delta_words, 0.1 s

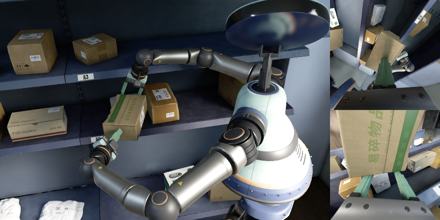R -183 684 1165, -38 91 16, -92 -39 6, 56. L -196 683 913, 24 11 96, -54 -81 23, 0. Camera 959, -2 54 84, 100 3 0

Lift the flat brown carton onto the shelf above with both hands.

R right 1 up 18 near 10 tipaway 0 close 1 L right 3 up 20 away 7 tipaway 1 cw 1 open 1
